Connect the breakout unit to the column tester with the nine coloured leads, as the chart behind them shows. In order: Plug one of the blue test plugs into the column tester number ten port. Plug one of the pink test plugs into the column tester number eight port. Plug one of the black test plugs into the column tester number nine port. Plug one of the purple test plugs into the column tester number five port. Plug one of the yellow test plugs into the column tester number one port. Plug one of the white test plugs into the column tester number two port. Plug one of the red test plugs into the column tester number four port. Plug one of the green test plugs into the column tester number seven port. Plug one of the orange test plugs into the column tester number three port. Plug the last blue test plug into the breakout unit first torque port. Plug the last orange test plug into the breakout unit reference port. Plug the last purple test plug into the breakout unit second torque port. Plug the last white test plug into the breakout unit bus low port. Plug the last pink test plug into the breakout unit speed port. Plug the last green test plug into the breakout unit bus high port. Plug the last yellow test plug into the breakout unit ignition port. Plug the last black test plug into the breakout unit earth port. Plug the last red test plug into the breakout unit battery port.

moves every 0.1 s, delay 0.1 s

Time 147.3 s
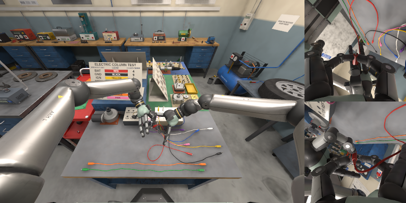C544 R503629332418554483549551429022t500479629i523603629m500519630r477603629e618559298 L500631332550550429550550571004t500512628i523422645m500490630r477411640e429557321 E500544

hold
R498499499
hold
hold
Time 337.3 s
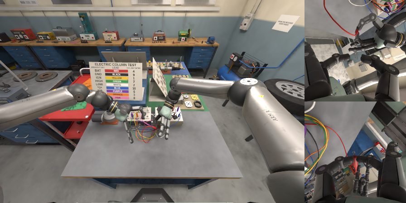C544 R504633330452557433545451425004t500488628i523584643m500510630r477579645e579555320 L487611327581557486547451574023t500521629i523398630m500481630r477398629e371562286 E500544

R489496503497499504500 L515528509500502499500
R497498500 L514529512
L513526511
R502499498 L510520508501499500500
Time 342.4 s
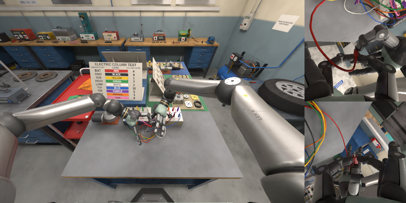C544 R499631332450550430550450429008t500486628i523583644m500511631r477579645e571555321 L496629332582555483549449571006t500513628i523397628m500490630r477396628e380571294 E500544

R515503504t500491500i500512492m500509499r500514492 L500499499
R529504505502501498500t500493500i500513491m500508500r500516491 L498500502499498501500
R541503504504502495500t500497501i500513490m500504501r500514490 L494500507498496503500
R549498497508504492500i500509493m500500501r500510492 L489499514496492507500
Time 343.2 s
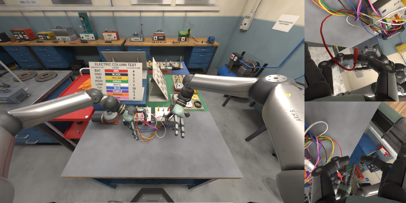C544 R524632332454566441538454419022t500479629i523601631m500519631r477600631e598548313 L489629340578562490543459581006t500513628i523397628m500490630r477396628e379568294 E500544

R550491486513505486500i500501499 L478501527493486512500
R549492486512505487500e536481467 L479500526493486512500e510486512
R550492485513505487500e532476465 L479500526493486512500e511485513
R550492485513505487500e529480464 L480499526494486511500
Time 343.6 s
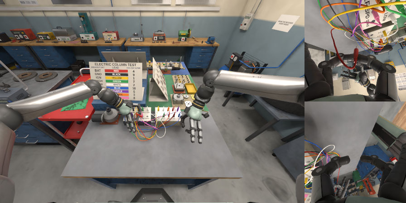C544 R548628326466586461521467408022t500479629i523602629m500519631r477602629e618540298 L478629353566575499528476593006t500513628i523397628m500490630r477396628e381562297 E500544

R549491485512505487500 L479500525494486511500
R549492485512505487500 L479501525493486512500
R549492486513505486500 L479500527493486512500
R547493487512505487500e520500464 L479500527493486512500
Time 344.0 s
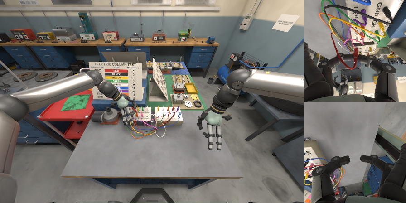C544 R570625321481596481509482402022t500479629i523602629m500519631r477602629e631535281 L469630365553585503511490599006t500513628i523397628m500490630r477396628e387557303 E500544

R542494487511504488500e515497467 L479500526493486511500
R532495490508503491500 L478501527493486511500
R520496493505502494500 L478503527493486512500
R509498497 L481509523494487511500e537486518
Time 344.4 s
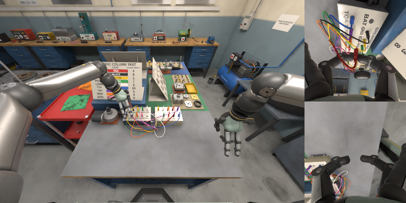C544 R588622317496600498501498400022t500479629i523602629m500519631r477602629e639536266 L459630377537593503490501600006t500513628i523397628m500490630r477396628e397552310 E500544

R502499499501500498500 L485516519496490509500e533492515
R499499499 L490523511498494505500
L494529504499497502500
L497527499
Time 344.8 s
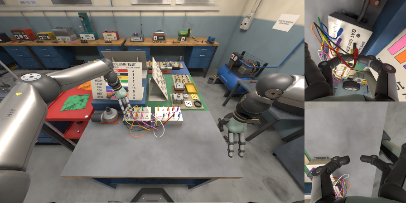C544 R591622316500600500500500400022t500479629i523602629m500519631r477602629e639537263 L452636385525597501475506597006t500513628i523397628m500490630r477396628e409550316 E500544

L499519498
L499509498
hold
L500500499
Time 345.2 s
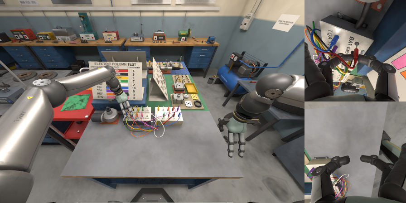C544 R591622316500600500500500400022t500479629i523602629m500519631r477602629e639537264 L452645386525597501474506597006t500513628i523397628m500490630r477396628e411555317 E500544

hold
hold
hold
R498499499 L498499498
R497498500 L497499498
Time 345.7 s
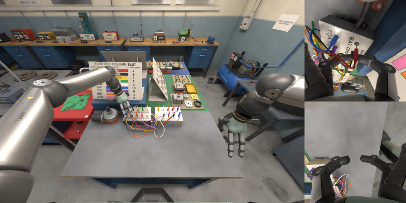C544 R591622316500600500500500400022t500479629i523602629m500519631r477602629e639537264 L452645386525597501475506597006t500513628i523397628m500490630r477396628e411555317 E500544

hold
R499499499
hold
hold
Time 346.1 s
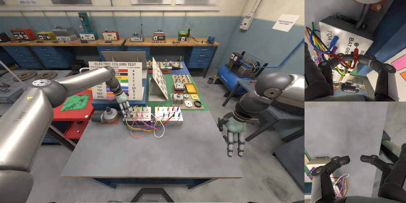C544 R590622316500600500500500400022t500479629i523602629m500519631r477602629e639536264 L451645386525597501474506597006t500513628i523397628m500490630r477396628e411555317 E500544

L500500498
L500502498
L499504498
L499505498
L499505498
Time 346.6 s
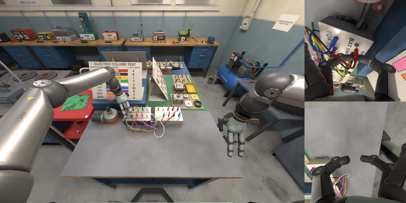C544 R590622316500600500500500400022t500479629i523602629m500519631r477602629e639536264 L452646386525597501474506597006t500513628i523397628m500490630r477396628e411555317 E500544

L499505498
L499505498
L500506498
L499507498
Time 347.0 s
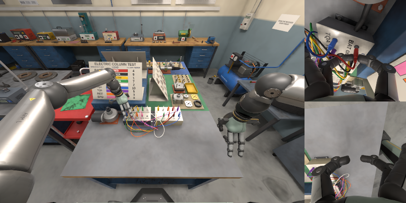C544 R590622316500600500500500400022t500479629i523602629m500519631r477602629e639536264 L452648386525597501475506597006t500513628i523397628m500490630r477396628e411557317 E500544

L499509498
L499509498
L499510498
L499511498
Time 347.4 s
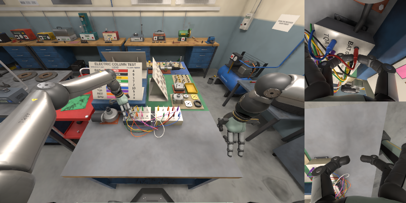C544 R590622316500600500500500400022t500479629i523602629m500519631r477602629e639536265 L452650386525597501475505597006t500513628i523397628m500490630r477396628e412558317 E500544

L499512498
L499497499
hold
hold
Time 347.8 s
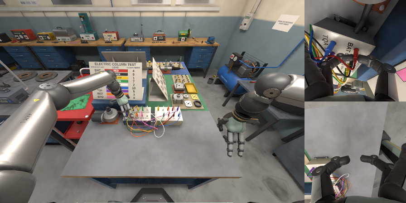C544 R590622317500600500500500400022t500479629i523602629m500519631r477602629e639536265 L451651386525597501475506597006t500513628i523397628m500490631r477396628e412558318 E500544

hold
hold
hold
L500503498
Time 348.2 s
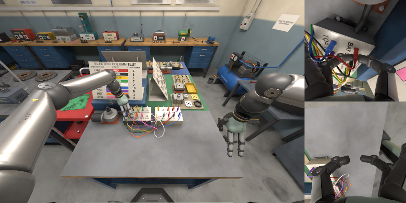C544 R590622316500600500500500400022t500479629i523602629m500519631r477602629e639536264 L452651386525597501475506597006t500513628i523397628m500490631r477396628e412558317 E500544

L500507498
L499511498
L499512498
L499507498499500501500
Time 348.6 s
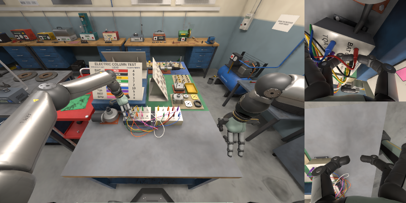C544 R590622316500600500500500400022t500479629i523602629m500519631r477602629e639536265 L452651387525597501474505597006t500513628i523396628m500489630r477396628e412559318 E500544

L499501498
L499500498
hold
hold
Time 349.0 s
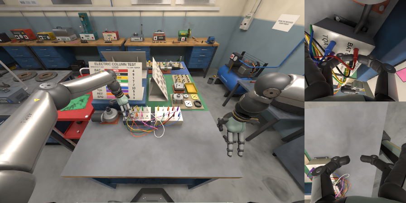C544 R590622316500600500500500400022t500479629i523602629m500519631r477602629e639536264 L451651386524597500474506596006t500513628i523397628m500489630r477396628e412558317 E500544

hold
Lt500499500i500501501m500513492r500501501
Lt500505501m500494500
Lt500510502i500501502m500489500
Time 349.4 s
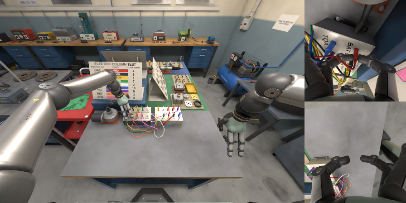C544 R590622316500600500500500400022t500479629i523602629m500519631r477602629e639536264 L451651386524597500474506597007t500514628i523397628m500490630r477397628e412558317 E500544

Lt500509501m500487500
L500498498t500506500m500489500
L500496497t500501500
L505496499
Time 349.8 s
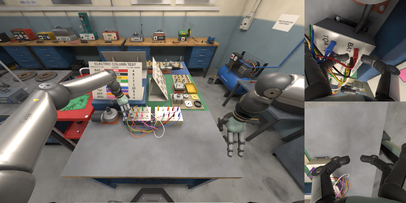C544 R590622316500600500500500400022t500479629i523602629m500519631r477602629e639536264 L452651385524597500474506596027t500522629i523397629m500478630r477397629e412558317 E500544

L511495501t500499500m500499500
L513486499501501500500t500499500m500502501
L511476494501502501500m500505501
L505465487500502502500m500505500
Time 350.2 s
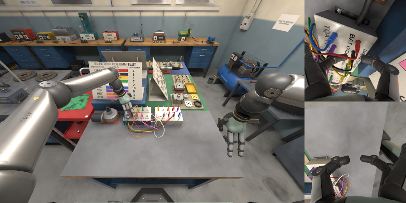C544 R590622316500600500500500400022t500479629i523602629m500519631r477602629e639536264 L456646386524597501475505597027t500521629i523398629m500477631r477397629e414556318 E500544

L500457480500502502500m500504500
L488464470500503502500e472472487
L477477462500504503500e466474482
L470487458500504504500e465479479
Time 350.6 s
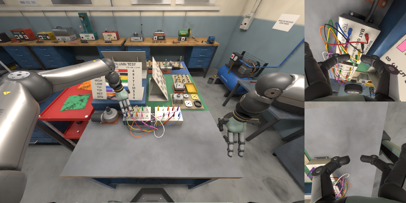C544 R590621316500600500500500400022t500479629i523602629m500519631r477602629e639536264 L454631376520598501479503598022t500521629i523398629m500481631r477397629e404546314 E500544

L468492458500504504500e464485476
L466494456499504504500e465489474
L466494456499504504500e469486473
L468494457500505504500e473488473
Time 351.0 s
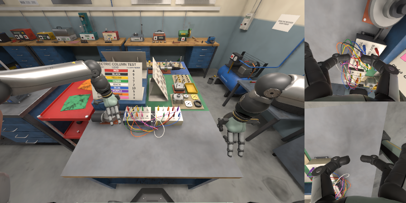C544 R590622316500600500500500400022t500479629i523602629m500519631r477602629e639536264 L442628360515599500484502599022t500521629i523398629m500481631r477397629e388539303 E500544

L467493456500505504500e472493470
L467494457500504504500e473498469
L467494458500504504500e475494467
L467494457500504504500e477495465
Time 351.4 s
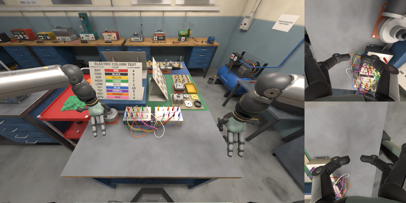C544 R590622316500600500500500400022t500479629i523602629m500519631r477602629e639536264 L426625340508600500491500600022t500521629i523398629m500481631r477397629e374536289 E500544

L468493457500504504500e478501464
L469494459499504504500e480505465
L472494463500504504500e483509467
L479496473500503503500e488508475
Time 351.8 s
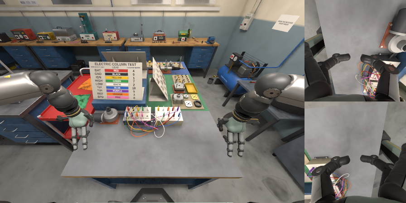C544 R590622316500600500500500400022t500479629i523602629m500519631r477602629e639536265 L413623322503600500497500600022t500521629i523398629m500481631r477397629e364536272 E500544

L487497483500502502500e495502486
L494499492
hold
hold
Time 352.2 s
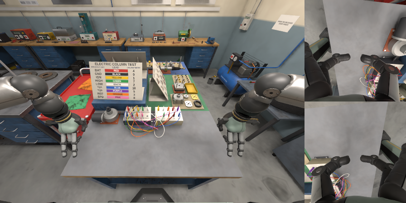C544 R590622317500600500500500400022t500479629i523602629m500519631r477602629e639536265 L408622316501600501500499600022t500521629i523398629m500481631r477397629e360538263 E500544

hold
hold
hold
hold
